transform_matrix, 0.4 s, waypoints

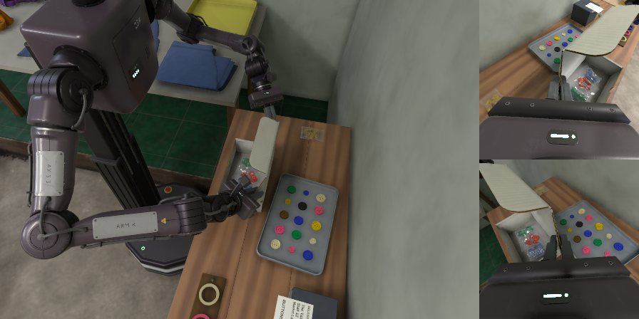R 512 -172 176, 44 68 -59, 82 -57 -3, 9. L 511 113 175, 45 -67 -59, -82 -58 3, 3. Base. Camera 568 -634 997, -14 56 -81, 97 23 0
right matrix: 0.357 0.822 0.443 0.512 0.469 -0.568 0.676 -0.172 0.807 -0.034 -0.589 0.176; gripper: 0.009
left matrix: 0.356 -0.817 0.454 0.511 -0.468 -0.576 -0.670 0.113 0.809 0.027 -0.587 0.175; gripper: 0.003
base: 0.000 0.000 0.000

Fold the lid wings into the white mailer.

right matrix: 0.358 0.821 0.445 0.503 0.467 -0.570 0.676 -0.171 0.809 -0.034 -0.587 0.176; gripper: 0.000
left matrix: 0.360 -0.813 0.456 0.504 -0.467 -0.581 -0.667 0.112 0.807 0.027 -0.589 0.176; gripper: 0.000
